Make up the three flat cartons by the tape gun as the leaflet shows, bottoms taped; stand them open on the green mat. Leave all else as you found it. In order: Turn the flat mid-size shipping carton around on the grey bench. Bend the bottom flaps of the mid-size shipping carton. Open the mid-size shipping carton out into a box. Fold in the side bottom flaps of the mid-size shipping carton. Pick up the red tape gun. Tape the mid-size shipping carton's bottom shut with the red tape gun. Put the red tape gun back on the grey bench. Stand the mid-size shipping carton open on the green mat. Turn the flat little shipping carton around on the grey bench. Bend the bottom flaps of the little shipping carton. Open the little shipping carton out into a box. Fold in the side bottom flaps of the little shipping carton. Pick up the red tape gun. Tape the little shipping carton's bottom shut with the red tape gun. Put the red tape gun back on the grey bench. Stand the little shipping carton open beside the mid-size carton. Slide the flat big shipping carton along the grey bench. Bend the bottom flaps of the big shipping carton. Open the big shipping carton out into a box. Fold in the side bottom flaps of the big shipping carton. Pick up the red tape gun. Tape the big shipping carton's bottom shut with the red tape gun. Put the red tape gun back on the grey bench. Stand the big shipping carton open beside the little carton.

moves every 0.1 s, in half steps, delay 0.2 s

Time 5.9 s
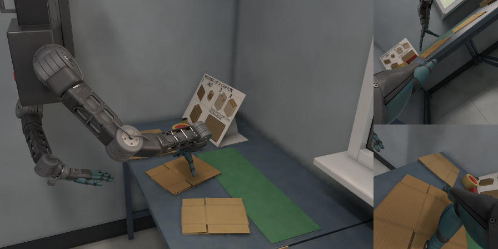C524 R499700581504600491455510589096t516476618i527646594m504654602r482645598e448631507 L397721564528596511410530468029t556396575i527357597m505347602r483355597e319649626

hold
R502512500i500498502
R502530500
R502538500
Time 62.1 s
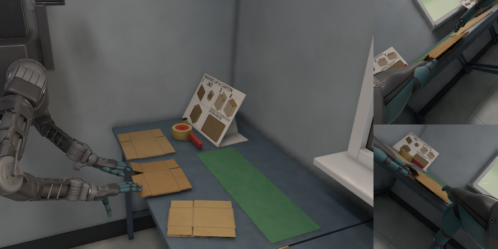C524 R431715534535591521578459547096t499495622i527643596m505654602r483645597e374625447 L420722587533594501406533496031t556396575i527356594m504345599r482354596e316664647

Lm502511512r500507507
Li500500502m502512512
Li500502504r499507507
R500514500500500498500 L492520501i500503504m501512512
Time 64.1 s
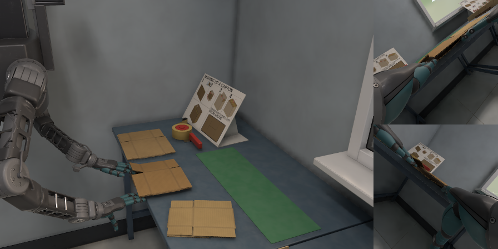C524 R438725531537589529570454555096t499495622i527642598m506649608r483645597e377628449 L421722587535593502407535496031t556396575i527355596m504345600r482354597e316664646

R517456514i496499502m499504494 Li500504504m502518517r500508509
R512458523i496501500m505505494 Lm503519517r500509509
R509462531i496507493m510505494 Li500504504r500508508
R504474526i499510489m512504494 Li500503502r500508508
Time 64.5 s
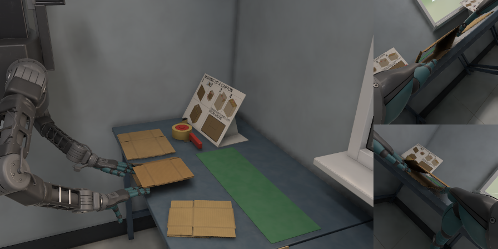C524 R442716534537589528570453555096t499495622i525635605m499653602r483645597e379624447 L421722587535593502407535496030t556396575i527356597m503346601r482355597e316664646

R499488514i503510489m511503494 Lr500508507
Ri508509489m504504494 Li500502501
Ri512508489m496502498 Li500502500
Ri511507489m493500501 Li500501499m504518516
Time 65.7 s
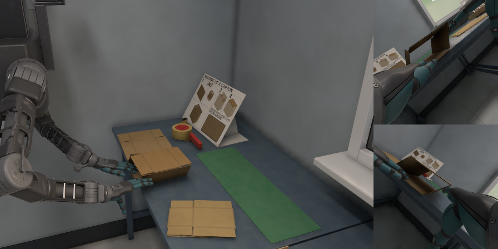C524 R446711540536588531567453557096t499495622i521640600m504655601r483645597e380624447 L421722588535594502407535495030t556396575i527356595m504346601r482355597e316664646

R484490549i511507492
R477496550i511509489 Lm505520517
R473504552i511509489
R473508550i511506493 Li500501502
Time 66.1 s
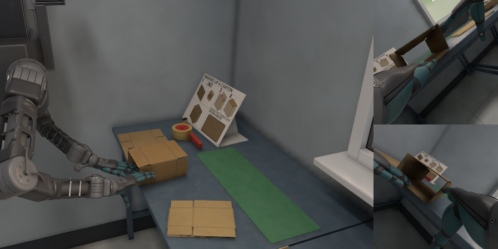C524 R446709548534588533565453560096t499495622i522640599m505654602r483645597e382628449 L422722588535593502407536495030t556396575i527356596m504346601r482355597e316664646

R476514542i510500500 Li500502502r501509509
R479516532i509495506 Li500501502m504520518
R482514522i505492510 Li500502502
R485512513i501490511
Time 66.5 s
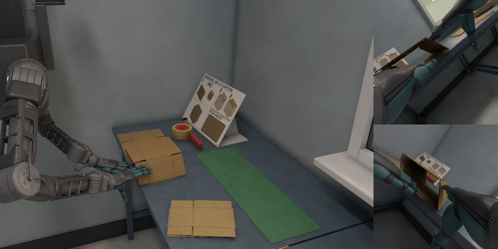C524 R443711558534588533565453560096t499495622i530647592m505654602r483645597e381634454 L422722588536593502407536495030t556396575i527356596m504346601r483355597e316664646

R490508501i496493507 Li500501500m504521518
R493506491i494497503 Li500502502
R500498476i493497503
R510490459i495499501 Lm504521518
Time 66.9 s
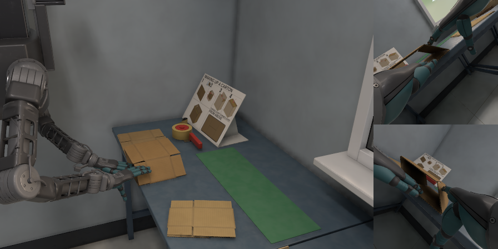C524 R442711560535588534564452559096t499495622i528642598m505654602r483645597e380637456 L422722588536593502407536495030t556396575i527356596m504346601r483356598e316664646

R515488445i499500500
R513492439i505502498e509458471 Lr500508509
R510500437498500500500i510503496e502460472
R505508438i509502497e498466478 Li499502503
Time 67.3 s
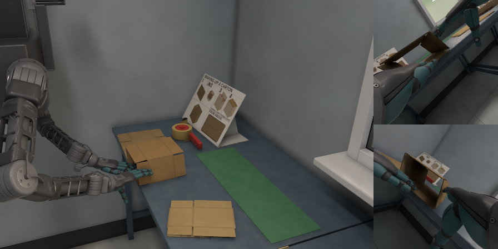C524 R444709552534588533564453560096t499495622i522642598m505654602r483645597e381632452 L422722588536593502407536495030t556396575i527356596m505346602r483356598e316664646

R498508460i502500499e497478488 Lr500508508
R497504484i497499501 Lr499507508
Lm504522518
Ri498500501
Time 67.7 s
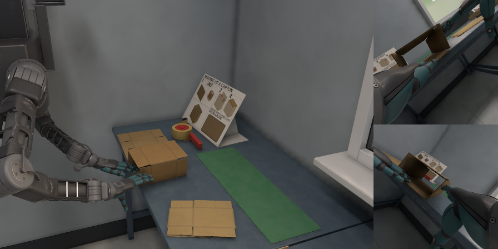C524 R446710542534588532564453561096t499495622i530644596m505654602r483645597e381625447 L421722588536593502407536495030t556396575i527356597m504346602r483355598e316664646

hold
Li500503502r500508508
R494500497 Lr500507507
R492502495 Li500502501m504521518
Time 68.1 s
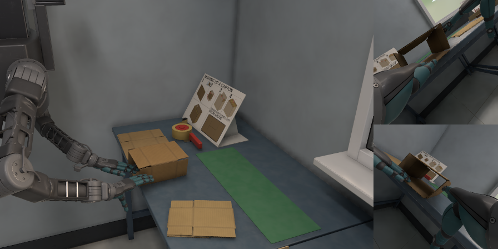C524 R446710542534588532564453561096t499495622i527644597m505654602r483645597e381625447 L422722588536593502407536495029t556396575i527356597m504347602r482356599e316664646

Li500503503r499505504
Lr499507506
Lm504521518
Lr500507507
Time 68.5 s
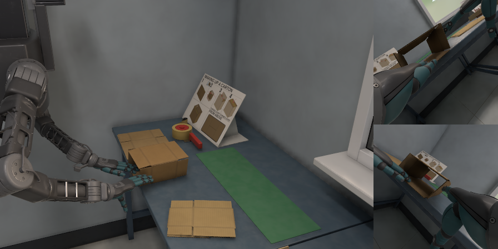C524 R445710541534588532564453561096t499495622i527644597m505654602r483645597e381624447 L422722588536593502407536495029t556396575i527357596m504346602r482355598e316664646

R485500493 Lr500508507
R454502476
R428502470 Lr500507507
R423502485 Lr499506506
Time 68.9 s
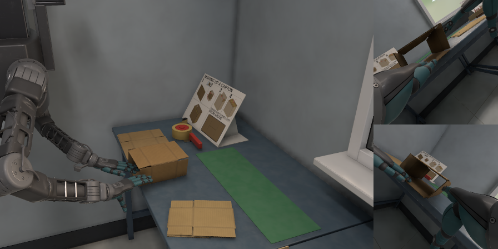C524 R444710540534588532564453561096t499495622i527644597m505654602r483645597e381624447 L422722588536593502407536495029t556396575i527357597m505347602r483356598e316664646

R434502516
R447500550 Li500503504r500506507
R460500569
R477498576 Li500503504r500507508
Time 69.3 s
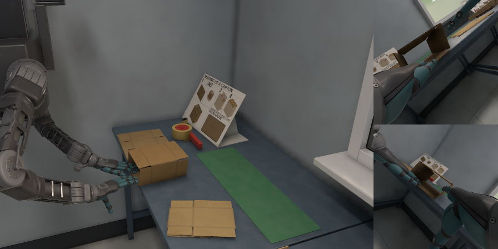C524 R430710540535588532564453561096t499495622i527644597m505654602r483645597e377620444 L422722588536593502407536495029t556396575i527357597m504346602r482356597e316664646

R494496566 Li500502503
R510490549
R517484532
R515478515 Li500501501m503522519
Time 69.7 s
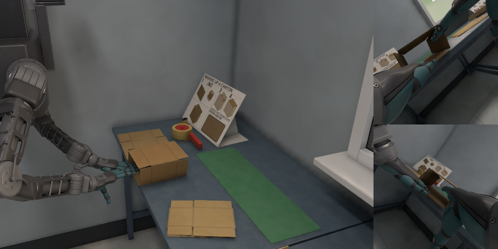C524 R427709555535588532564453560096t499495622i527644597m505654602r483645597e371631450 L421722588536593502407536496030t556396575i527356597m505346602r482355598e316664646

R508472505
R502468498
R498470498 Li500502502
R496478498m499501499r499501499 L486526497r500507507
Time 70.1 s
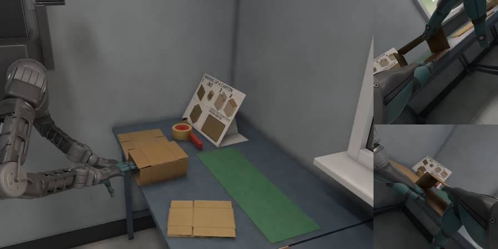C524 R430704558534588532564453561096t499495622i527644597m505653602r483645598e373632451 L421722588536593502407536496030t556396575i527356596m504346602r482355598e316664646

R494492497m499502497r499502498 L489520493499498516500i500502503
R490512495m498504494r499502498 L493508485499488516500
R481526490m499504494r499503497e486506503 L498494480499484516500i500501501
R467526483m500504495r500501499 L500476480499488514500m503520516r500504504
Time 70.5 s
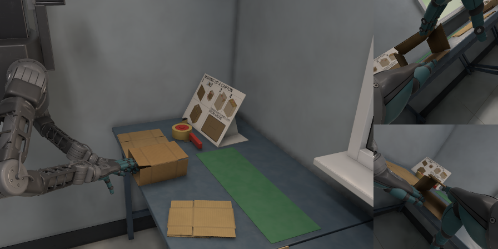C524 R430701558534588532564453561096t499495622i527644597m504653603r482645597e375629449 L422721587535594502407535494029t556396575i527357598m504348603r482357599e316664646

R465522483m501500500r501499501 L497470488499494512500i500501500m503517513r500503503
R479512490m501498503 L497482494i500497496m502511508r500496496
R494504497m501497504r500499501 Lm501503502r500494494
Lm500499499r500494494
